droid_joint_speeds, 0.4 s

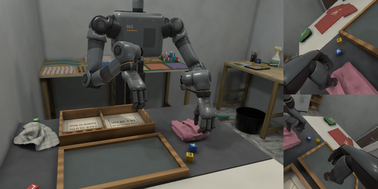R joints 13 14 -20 124 11 -98 17, 511 -140 196, -9 -3 -100, 97 23 -10, 35, tips 17 21 124, 26 72 125, 6 72 125, -15 73 121. L joints 21 29 -35 101 22 -80 39, 561 147 72, -22 0 -98, -97 7 22, 35, tips 17 -21 124, 26 -73 125, 6 -73 124, -15 -73 121. Torso joints 727. Base. Camera 1278 -391 541, -88 31 -36, 32 95 4

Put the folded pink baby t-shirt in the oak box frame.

[0.30, -0.04, -0.47, -0.40, 0.00, 0.14, 0.30, 0.64, 0.000, 0.000, 0.000, 0.000, 0.000, 0.000, 0.000, 0.000, 0.000, 0.000, 0.000, 0.000, -0.02, 0.14, 0.08, 0.12, 0.21, 0.03, -0.30, 0.63, 0.000, 0.000, 0.000, 0.000, 0.000, 0.000, 0.000, 0.000, 0.000, 0.000, 0.000, 0.000, -0.001, 0.000, 0.000, 0.000]
